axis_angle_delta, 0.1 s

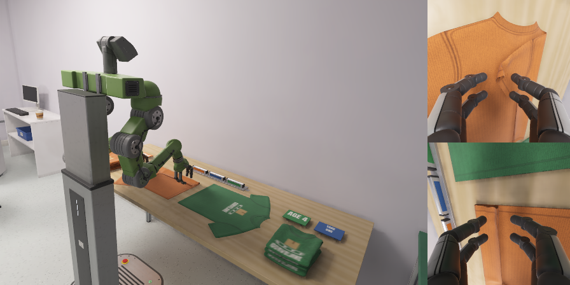R 401 -156 64, 42 -1 -91, -91 2 -42, 40, tips 18 -28 146, 18 28 146, -18 28 146, -18 -28 146. L 329 177 66, 42 -1 -91, 91 -2 42, 40, tips 19 28 146, 18 -28 146, -18 -28 147, -18 28 147. Base. Camera -661 -1125 733, 77 57 -29, 60 -79 6

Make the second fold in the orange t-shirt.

right position: -0.6 0.0 0.1; rotation: -0.15 0.99 0.00 0.7; gripper: 4.0; thumb: 0.0 0.0 0.0; index: 0.0 0.1 0.0; middle: 0.0 0.0 0.0; ring: 0.0 0.0 0.0
left position: -0.7 0.0 0.1; rotation: 0.16 0.99 0.00 1.1; gripper: 4.0; thumb: 0.0 0.0 0.0; index: 0.0 -0.1 0.0; middle: 0.0 -0.1 0.1; ring: 0.0 0.0 0.0
base: 0.0 0.0 0.0
